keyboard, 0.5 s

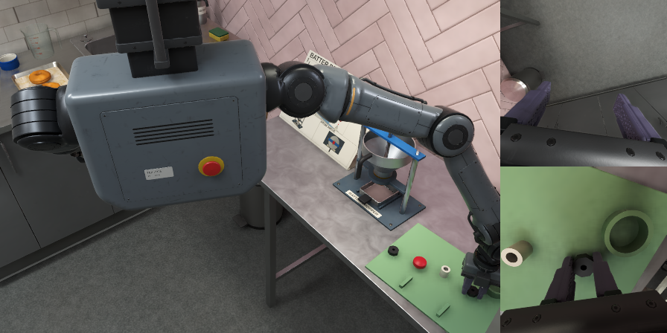R 577 1136 756, 0 100 0, 91 0 -40, 29. L -467 927 1326, 0 100 0, -99 0 -17, 94. Base. Camera 1159, -2 66 75, 100 3 0

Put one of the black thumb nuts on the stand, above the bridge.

R> a20 r48 w29 q2 x29
